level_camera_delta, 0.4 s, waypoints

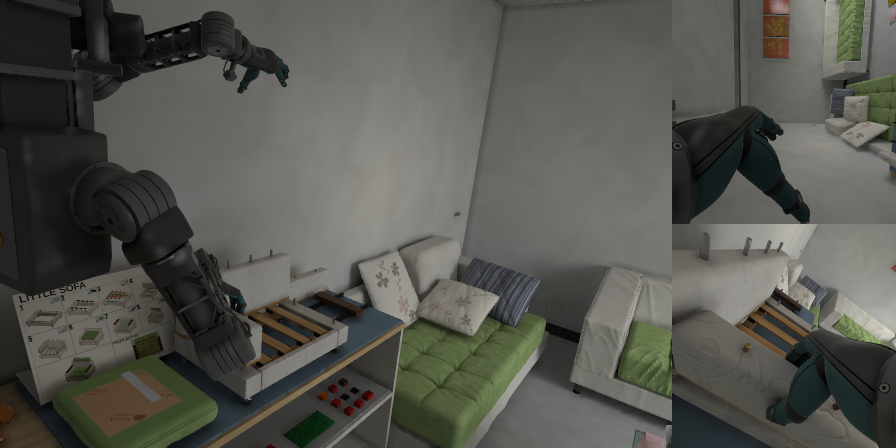R -282 622 1194, -3 100 2, 62 0 78, 52, tips 16 12 124, 20 79 126, 5 80 125, -13 80 122. L -199 -47 1214, -15 54 83, -90 27 -34, 96, tips 15 12 123, 21 -106 124, 4 -106 125, -13 -107 122. Base. Camera 864, 2 25 97, 100 -9 0

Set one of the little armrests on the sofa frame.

R501511501500498501485t501526495i500487498m500491498r500497500 L500500500
